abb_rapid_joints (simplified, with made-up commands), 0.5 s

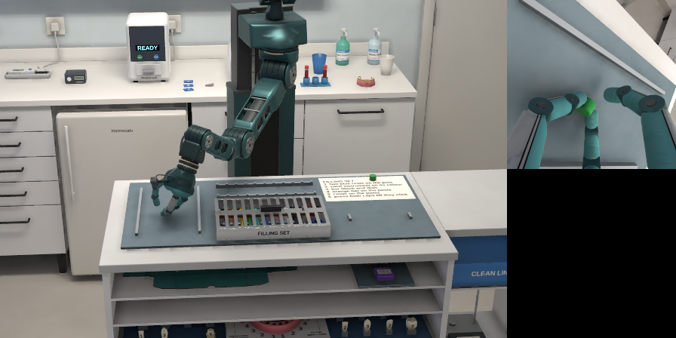R joints 42 60 61 -7 -88 140, 471 -477 38, -37 -36 -86, -92 28 28, 25, tips 0 -17 153, 23 14 152, -17 10 155. Torso joints 521. Base. Camera 2624 -856 1139, -87 26 -41, 29 96 0
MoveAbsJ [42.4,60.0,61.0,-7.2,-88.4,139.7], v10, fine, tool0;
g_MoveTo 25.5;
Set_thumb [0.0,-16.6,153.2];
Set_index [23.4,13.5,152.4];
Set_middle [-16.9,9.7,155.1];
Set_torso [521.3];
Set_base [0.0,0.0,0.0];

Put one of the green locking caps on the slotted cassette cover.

MoveAbsJ [51.4,63.4,56.6,15.3,-89.4,142.8], v200, fine, tool0;
g_MoveTo 10.9;
Set_thumb [0.0,-5.4,148.3];
Set_index [23.6,13.4,152.4];
Set_middle [-0.2,-0.1,146.7];
Set_base [-0.1,0.0,0.0];
